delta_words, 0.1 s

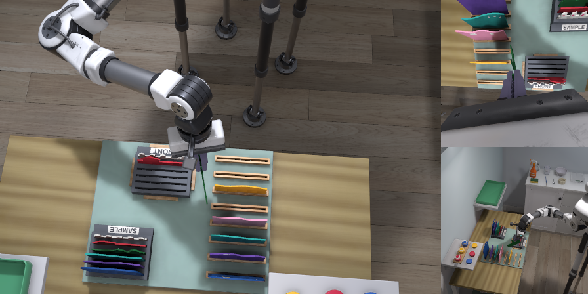R -46 1075 307, 6 95 -30, -99 1 -16, 3. Base. Camera 1234, 0 95 31, 100 0 0

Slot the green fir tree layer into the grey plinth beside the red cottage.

R left 6 away 5 tipaway 2 cw 10 tipleft 1 close 3 B500500500
